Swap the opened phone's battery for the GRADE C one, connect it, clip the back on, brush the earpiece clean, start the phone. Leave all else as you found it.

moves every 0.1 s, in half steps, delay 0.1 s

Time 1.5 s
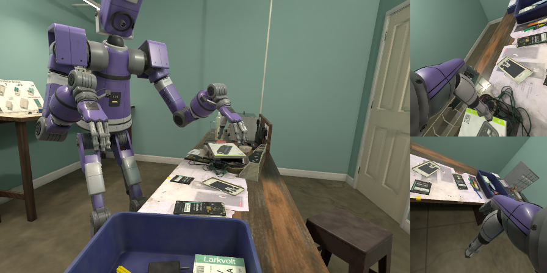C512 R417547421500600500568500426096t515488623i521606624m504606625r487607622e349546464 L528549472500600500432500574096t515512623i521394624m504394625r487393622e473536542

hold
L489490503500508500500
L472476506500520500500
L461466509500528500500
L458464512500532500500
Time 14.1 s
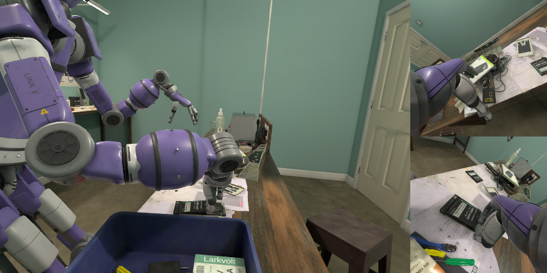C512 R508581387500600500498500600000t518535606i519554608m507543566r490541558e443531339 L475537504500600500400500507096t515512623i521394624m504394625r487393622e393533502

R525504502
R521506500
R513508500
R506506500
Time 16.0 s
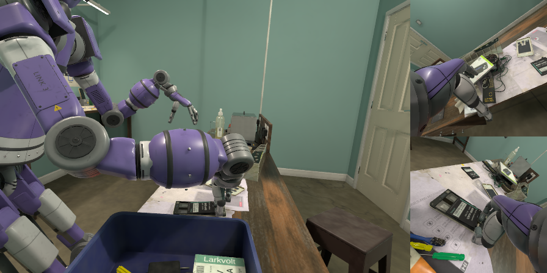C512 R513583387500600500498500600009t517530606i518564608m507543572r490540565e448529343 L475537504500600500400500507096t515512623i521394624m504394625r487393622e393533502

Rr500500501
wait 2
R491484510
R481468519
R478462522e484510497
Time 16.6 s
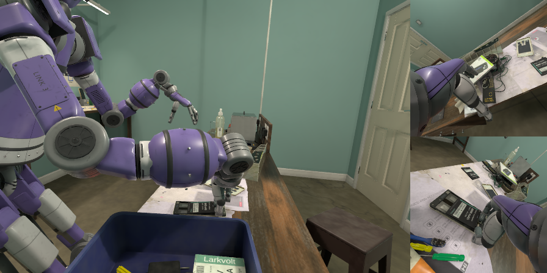C512 R512581388500600500498500600008t517530606i518564608m507543574r490540566e447530342 L475537504500600500400500507096t515512623i521394624m504394625r487393622e393533503

R479466521
R485478514500500500500
hold
hold
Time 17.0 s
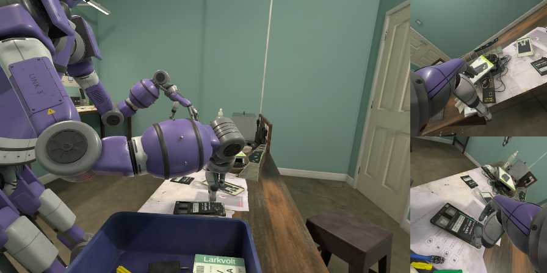C512 R508575392500600500498500600008t517530606i518564608m507543574r490540566e445531342 L475537504500600500400500507096t515512623i521394624m504394625r487393622e393533503

hold
hold
Rt500497505i499504506m499500505
Rt500486514i498516515m499504521
Rt502470518i502531517m498525543
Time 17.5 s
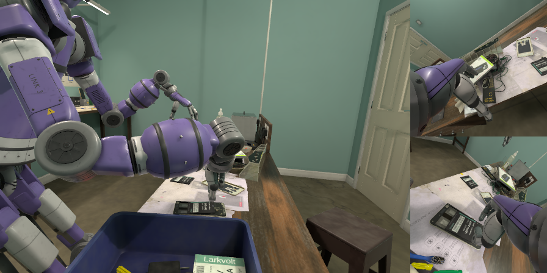C512 R508574392500600500498500600009t517530607i517565609m506543575r490540566e445531341 L475537504500600500400500507096t515512623i521394624m504394625r487393622e393533503

Rt501466512i503535509m498550545
Rt498471503i507524501m500558529
Ri506511498m502537508
Rt497493499m502520500
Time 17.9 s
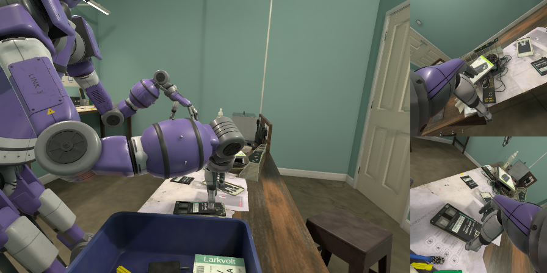C512 R508575392500600500498500600085t518495624i520602625m504587625r490540566e445531342 L475537504500600500400500507096t515512623i521394624m504394625r487393622e393533503

hold
hold
hold
Rt500504501i500491501m500494500
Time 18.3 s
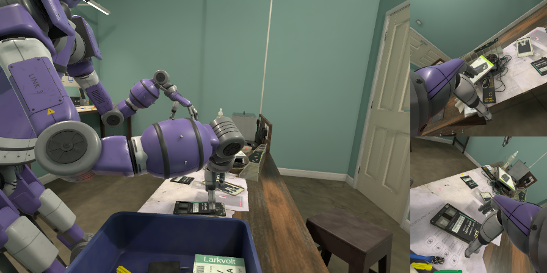C512 R508574392500600500498500600096t515488623i524605624m506606625r490540566e445531342 L475537504500600500400500507096t515512623i521394624m504394625r487393622e393533503

Rt500510501i500486501m500489500
Rt500515501i500485501m500488500
Rt500513500i500488500m500488500
Rt500511500i500495500m500488500
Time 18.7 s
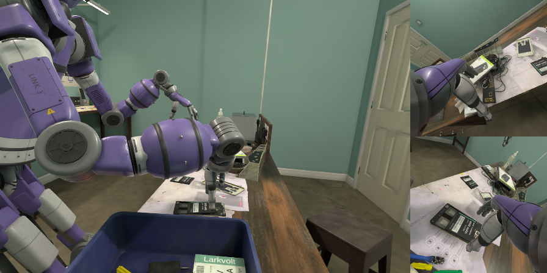C512 R508574392500600500498500600078t515500625i524591625m506595625r490540566e445531342 L475537504500600500400500507096t515512623i521394624m504394625r487393622e393533503

Rt500505500i500495500m500489500
Rt500506500i500496500m500495500
Rt500503500i500499500m501500500
Rt500508500i500497500m500499500r500500498
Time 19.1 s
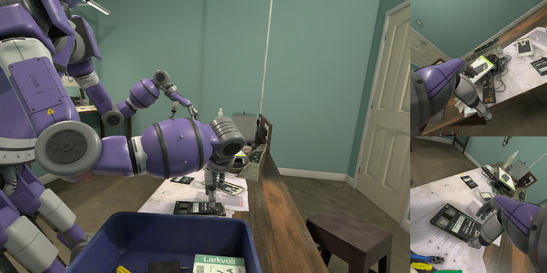C512 R508574392500600500498500600060t515509624i524584625m506584625r490540566e445531342 L475537504500600500400500507096t515512623i521394624m504394625r487393622e393533503

Rt499500500i500499500m500499500r500499500
Rt500503500i500497500m500497500r500500499
Rt500498500i500499500m500499500r500500501
Ri500501500
Ri500501500
hold
R494502500501500498500
